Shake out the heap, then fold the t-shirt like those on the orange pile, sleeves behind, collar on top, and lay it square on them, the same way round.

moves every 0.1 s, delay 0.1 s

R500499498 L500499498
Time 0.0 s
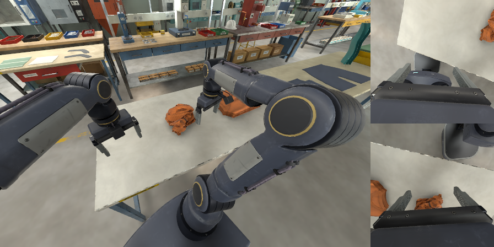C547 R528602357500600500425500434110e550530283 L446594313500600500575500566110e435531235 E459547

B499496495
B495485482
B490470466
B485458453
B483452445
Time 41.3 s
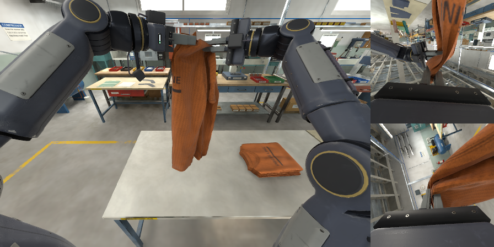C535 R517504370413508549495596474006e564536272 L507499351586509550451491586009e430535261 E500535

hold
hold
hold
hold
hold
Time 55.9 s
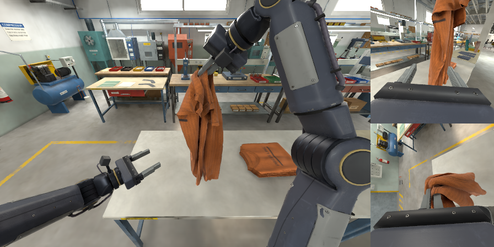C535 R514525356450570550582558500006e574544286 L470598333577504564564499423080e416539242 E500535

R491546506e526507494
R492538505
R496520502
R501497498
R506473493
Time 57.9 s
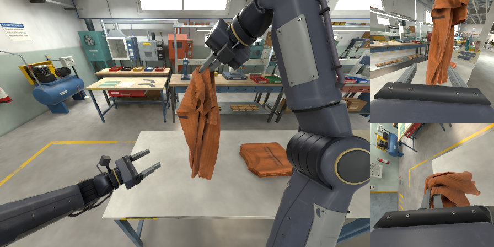C535 R515521355450570550581558500006e568543287 L470598333577504564564499423080e415539242 E500535

hold
hold
hold
hold
hold
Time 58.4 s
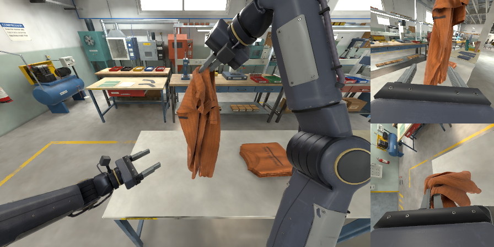C535 R515521355450570550581558500006e568543287 L470598333577504564564499423080e415539242 E500535

hold
hold
hold
hold
hold
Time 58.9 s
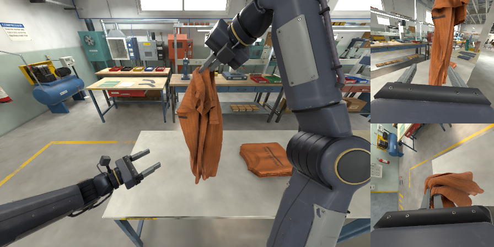C535 R515521355450570550581558500006e568543287 L470598333577504564564499423080e415539242 E500535

hold
hold
hold
hold
hold
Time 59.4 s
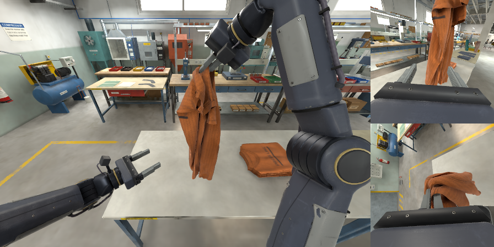C535 R515521355450570550581558500006e568543287 L470598333577504564564499423080e415539242 E500535

hold
hold
hold
hold
hold
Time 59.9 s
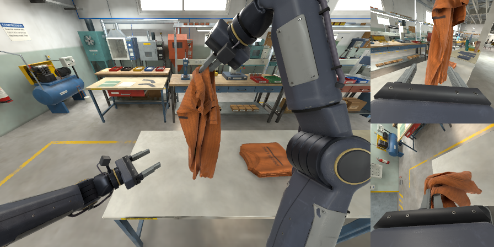C535 R515521355450570550581558500006e568543287 L470598333577504564564499423080e415539242 E500535

hold
hold
hold
hold
hold
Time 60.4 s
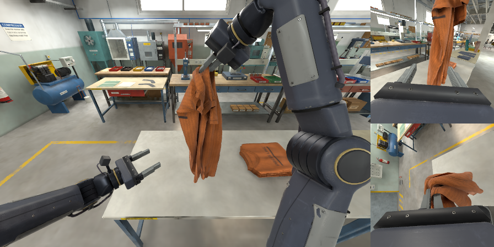C535 R515521355450570550581558500006e568543287 L470598333577504564564499423080e415539242 E500535

hold
hold
hold
hold
hold
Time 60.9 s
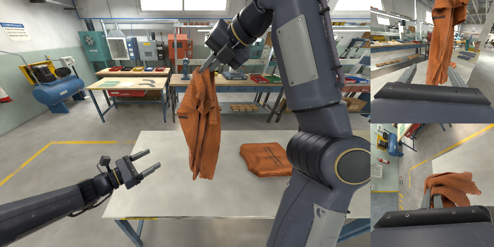C535 R515521355450570550581558500006e568543287 L470598333577504564564499423080e415539242 E500535

hold
hold
hold
hold
hold
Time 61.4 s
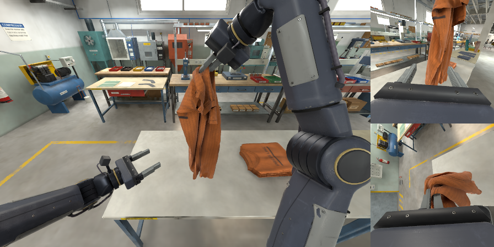C535 R515521355450570550581558500006e568543287 L470598333577504564564499423080e415539242 E500535

hold
hold
hold
hold
hold
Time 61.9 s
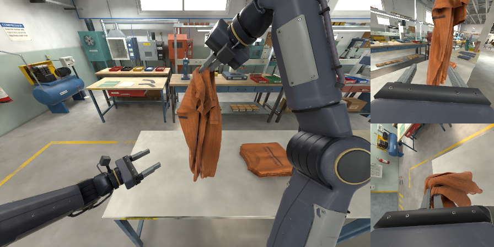C535 R515521355450570550581558500006e568543287 L470598333577504564564499423080e415539242 E500535

hold
hold
hold
hold
hold
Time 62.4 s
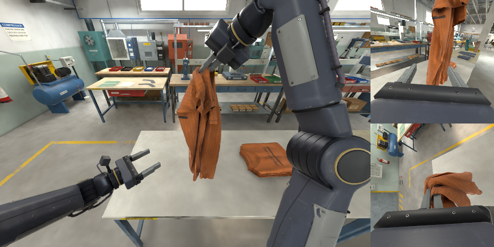C535 R515521355450570550581558500006e568543287 L470598333577504564564499423080e415539242 E500535

hold
hold
hold
hold
hold
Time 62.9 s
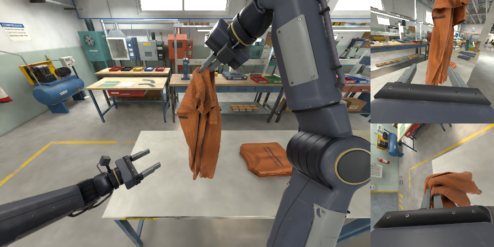C535 R515521355450570550581558500006e568543287 L470598333577504564564499423080e415539242 E500535

hold
hold
hold
hold
hold
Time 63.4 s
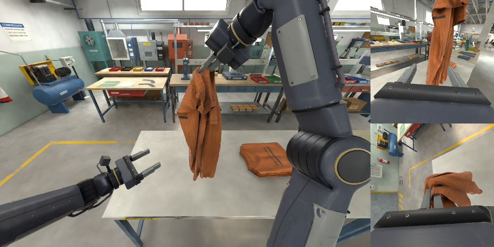C535 R515521355450570550581558500006e568543287 L470598333577504564564499423080e415539242 E500535

hold
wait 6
L503491499500499500497
L507480499
L509469498501498500500
L512462498501497500493
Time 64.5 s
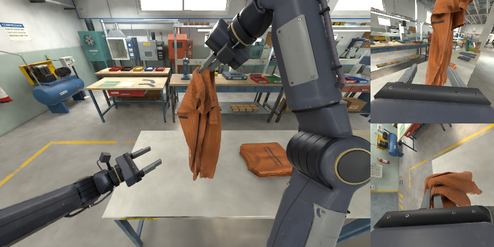C535 R515521355450570550581558500006e568543287 L471594333576504565565499424077e408544236 E500535

L514459498501497500500
L514458499501498500496
L514458499501498500500
L514458498501497499496
L514457498501497499500
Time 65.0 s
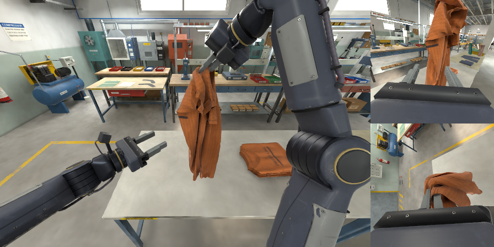C535 R515521355450570550581558500006e568543287 L479570333572503569569500428062e400552226 E500535

L514458498501497500496
L514459498501498499500
L514457498501498499496
L514458498501497499500
L514459498501497499500
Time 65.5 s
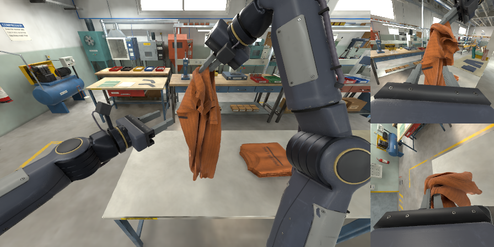C535 R515521355450570550581558500006e568543287 L487547333569501573573501431054e406548223 E500535

L511467498
L508476498500499499500
L505487497
L502495497500500500497
L500499498
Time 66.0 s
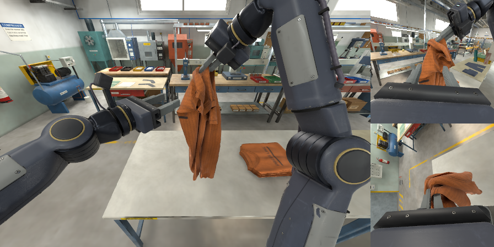C535 R515521355450570550581558500006e568543287 L491535333566500575575500434054e416544221 E500535

hold
hold
hold
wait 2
L500498499503501502500
L501496500507502505500
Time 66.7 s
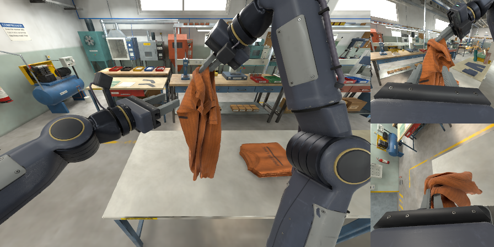C535 R515521355450570550581558500006e568543287 L491535333567501575575500433051e416544220 E500535

L501495501510504508500
L501495502512505510500
L502494502513505510500
L502494502514505510497
L503494502514505511500
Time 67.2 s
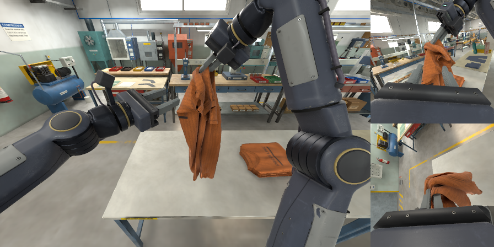C535 R515521355450570550581558500006e568543287 L492532335572497569568524430051e411544226 E500535

L503495501514505510500
L503495501514505510500
L503496502513505511497
L503496502513505511500
L503496502514505510500
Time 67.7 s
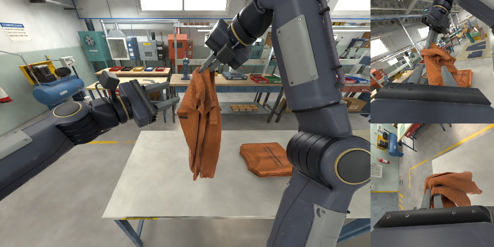C535 R515521355450570550581558500006e568543287 L493530336579495562555552434048e410543232 E500535

L503496502514505510500
L503496502514505511500
L503496502513505510500
L503497502514505509500
L503497502515505508500
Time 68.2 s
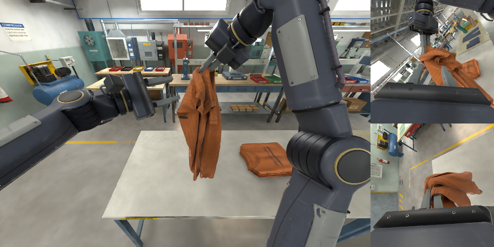C535 R515521355450570550581558500006e568543287 L494528338586497552534579448048e413541237 E500535

L504496502516505506497
L504496502516505505497
L504496502517506505497
L505497502516506505500
L504497502515505505500
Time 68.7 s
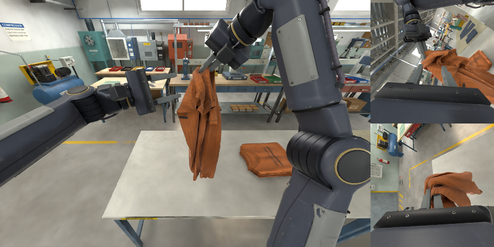C535 R515521355450570550581558500006e568543287 L496526340591494541519594472048e418538242 E500535

L503498500509503503500
L501499499503501501500
hold
hold
hold
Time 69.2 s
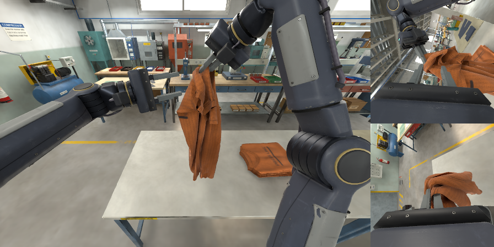C535 R515521355450570550581558500006e568543287 L497526341593493536513598485045e421537245 E500535

hold
Le504498499
hold
hold
hold
hold
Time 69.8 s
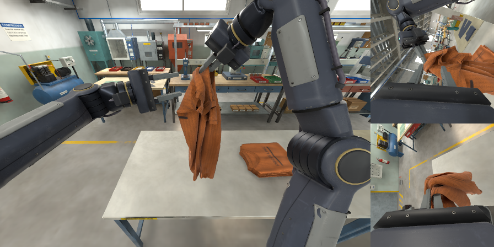C535 R515521355450570550581558500006e569543287 L497526341593493536513598485045e421537245 E500535

hold
Le504499499
hold
hold
hold
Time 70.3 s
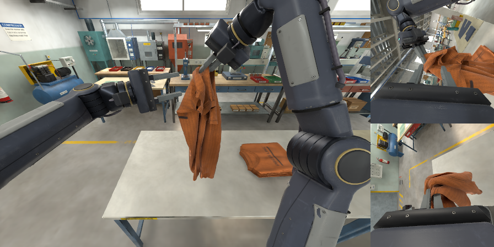C535 R515521355450570550581558500006e569543287 L497526341593493536513598485045e422536244 E500535

hold
Le504498500
hold
hold
Le504499500
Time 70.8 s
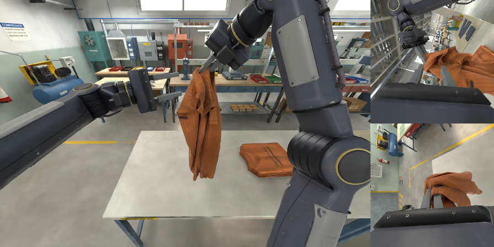C535 R515521355450570550581558500006e569543287 L497526341593493536513598485045e423536244 E500535

hold
Le505499499
L501499498501500500500
L502499501507502502500
L505499501513505505500e475509523
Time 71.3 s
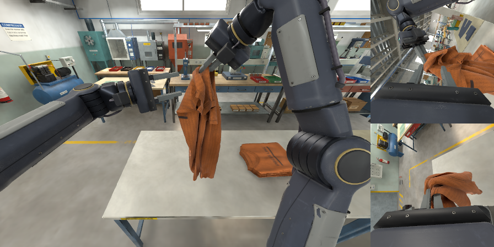C535 R515521355450570550581558500006e568543287 L498526341593493536512598487045e425535244 E500535

L505499503515506505500e457519535
L503497502516505505500e451527540
L504496501517505505500e462528541
L505497501517505505500e474526540
L506499501516506505500e483524538
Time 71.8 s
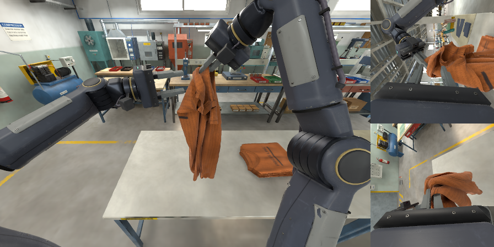C535 R515521355450570550581558500006e569543287 L500525343597493525503599513045e406546262 E500535

L507499502515505505500e489522536
L506499502513504505500e494518530
L504500500509503503500e498512521
L502500499505502502500e499507512
hold
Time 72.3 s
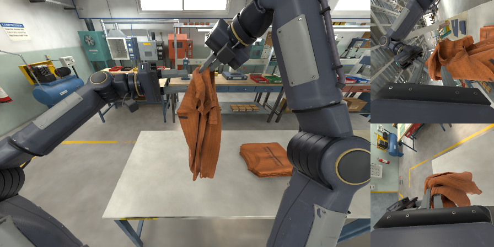C535 R515521355450570550581558500006e569543286 L503525344599497514497592539045e400557278 E500535

hold
hold
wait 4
L504499499
L509499500500500500496e502503508
L513499500e503506514
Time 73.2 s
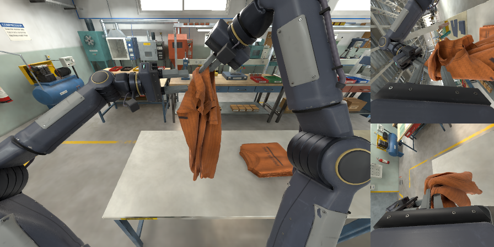C535 R515521355450570550581558500006e569543287 L504525345599497514497592539045e401557280 E500535

L516499501500500499494e504507516
L517499502e506506517
L516500501500500500494e506506516
L514500500e506505513
L510499500e505503509
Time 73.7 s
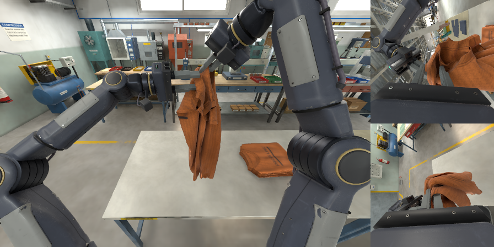C535 R515521355450570550581558500006e569543286 L513525346599497514498592539037e403560288 E500535

Le502502504
L501499499
hold
hold
hold
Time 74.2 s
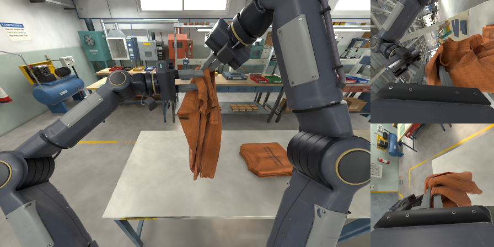C535 R515521355450570550581558500006e569543287 L514525346599497514498592539037e404561291 E500535

hold
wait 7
L500499499500500499488
hold
hold
hold
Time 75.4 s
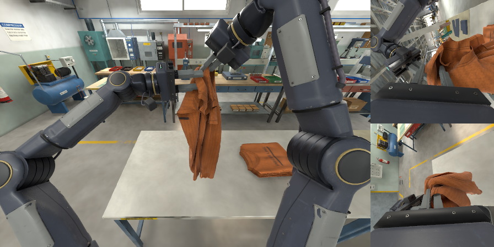C535 R515521355450570550581558500006e569543287 L514525347599496514498592539037e404561291 E500535

hold
hold
L501500498500499500490
L501500498500499500490
L500499498500500500497
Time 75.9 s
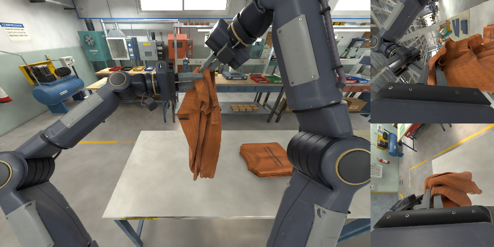C535 R515521355450570550581558500006e569543287 L514525347599496514498592539018e404561290 E500535

hold
hold
L500499499500500500494
L500499498500500500494
hold
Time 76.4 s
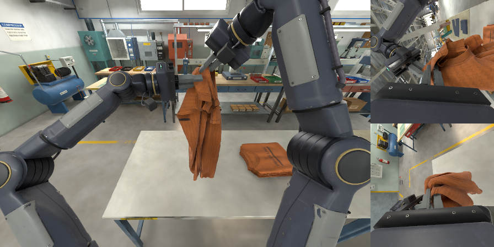C535 R515521355450570550581558500007e569543287 L514525346599496515498592539007e404561290 E500535

hold
hold
L501499499500500500490
hold
hold
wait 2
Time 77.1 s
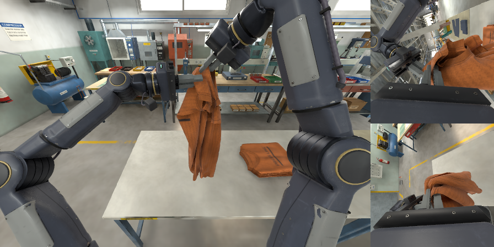C535 R516521355450570550581558500007e569543287 L515525346599496514498592539006e404561290 E500535

hold
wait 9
L499500499
L497500499
L495501499
L494501500e496505503
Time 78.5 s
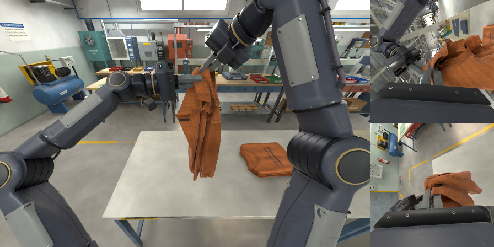C535 R515521355450570550581558500006e569543287 L514525346599496514498592539005e404561290 E500535

L494501500e496506504
L494501500e497505502
L494501500500500501500e497504501
L493500500e496504501
L492501500e495504500
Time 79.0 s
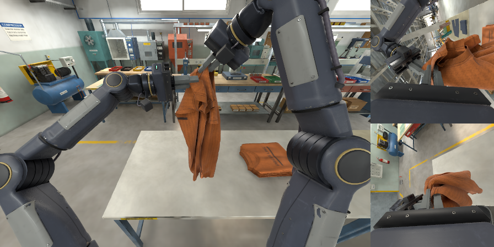C535 R515521355449570550581558500007e569543287 L511525347599496514498592539005e402564291 E500535

R501499498500500500500 L501499498500500500500e501500501
L503498498
hold
R500499498
hold
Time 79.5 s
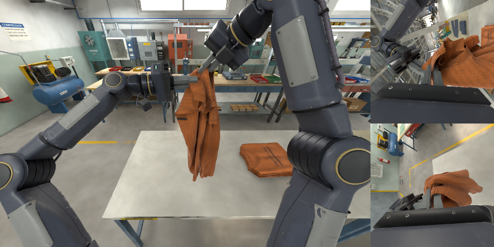C535 R515521355449570549581559500006e569543287 L511526347599497513498592539005e402564292 E500535

hold
hold
hold
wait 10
L499500499500499500500
L497501500
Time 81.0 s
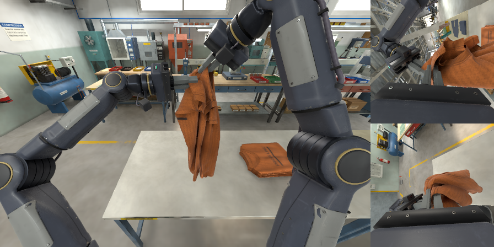C535 R515521355449570549581558500006e569543287 L511526347599497513498592539005e402564292 E500535

L495501501
L494502501e496508504
L494502501e495509505
L493503502
L493503501
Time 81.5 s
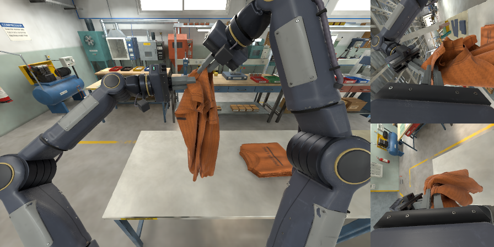C535 R514522355449570549581558501007e569543287 L509526348599497514498592539005e401566293 E500535

L493503501
L493502501500499500500e496508503
L494502501
R501499499501500500495 L495503500
L496502500
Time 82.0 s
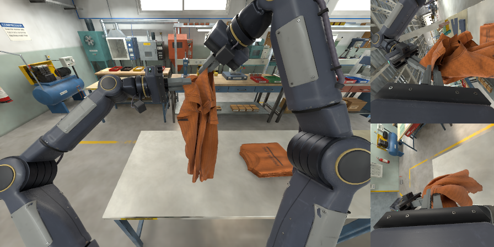C535 R515521355449570549581558500004e569543287 L506528349599497515497592539005e399569294 E500535

L496502500e498507504
L496501500
R500499498 L495501500
L495501500
L496502500
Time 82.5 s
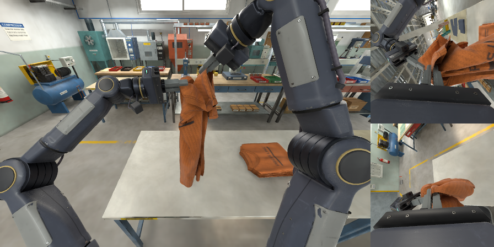C535 R515521355449570550581558501003e569543286 L504529350599497515497592539005e397571294 E500535

L496502501
L496502501
L496501501
L495501500
L495501500
